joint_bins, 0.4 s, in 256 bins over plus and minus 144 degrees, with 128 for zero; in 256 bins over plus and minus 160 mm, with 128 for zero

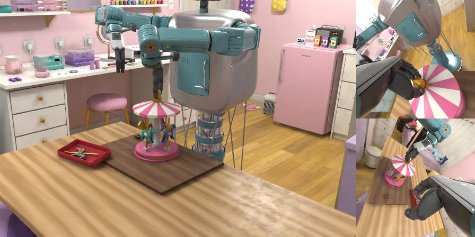R joints 110 39 -90 108 92 -58 14, 492 -65 287, 0 0 -100, 54 84 0, 45, tips 15 17 124, 23 77 126, 7 77 125. L joints 102 30 -90 59 128 -102 -102, 523 194 245, 0 0 -100, 72 70 0, 24, tips 14 -26 124, 25 -64 126, 6 -64 126. Torso joints 273. Base. Camera 1352 1146 587, -66 -67 -33, -72 70 2

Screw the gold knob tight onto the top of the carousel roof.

128 128 128 128 128 128 128 119 128 128 128 128 128 128 128 128 128 129 141 127 147 126 151 160 91 129 130 128 128 120 128 128 120 128 127 128 128 128
